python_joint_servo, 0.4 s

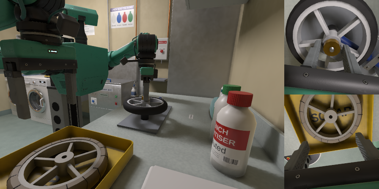R joints 106 88 -88 107 96 -107 24, 445 -551 159, 1 0 -100, -7 -100 0, 89. L joints 111 -14 -107 65 -62 80 95, 553 -216 112, 1 0 -100, -35 94 0, 41. Torso joints 585. Base. Camera 710 -753 248, -30 93 -22, 95 31 2
right.servo_j([1.854, 1.536, -1.527, 1.867, 1.675, -1.871, 0.420])
right.gripper.move(0.089)
left.servo_j([1.940, -0.247, -1.861, 1.141, -1.088, 1.392, 1.652])
left.gripper.move(0.041)
torso.move(0.585)
base.move(0.000, 0.000, 0.000)

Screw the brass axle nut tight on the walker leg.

left.servo_j([2.012, -0.268, -1.963, 1.145, -0.962, 1.322, 2.435])
